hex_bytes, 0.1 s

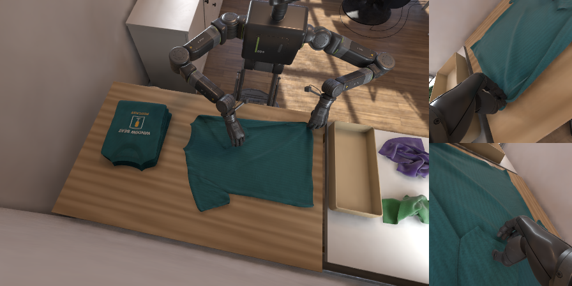R 106 1043 485, 0 100 0, 50 0 -87, 32, tips 15 24 124, 21 71 125, 4 71 125, -13 71 122, -28 73 109. L 495 1038 563, 3 100 8, 32 -8 94, 0, tips 14 -42 124, 21 -55 127, 4 -54 126, -13 -47 121, -28 -49 109. Base. Camera 1070, -1 92 40, 100 1 0

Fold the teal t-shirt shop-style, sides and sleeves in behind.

7F8802810800800800ABC800800800800800800800800800800800800800800800800800800800800800FFB800800800800800800800800800800800800800800800800800800
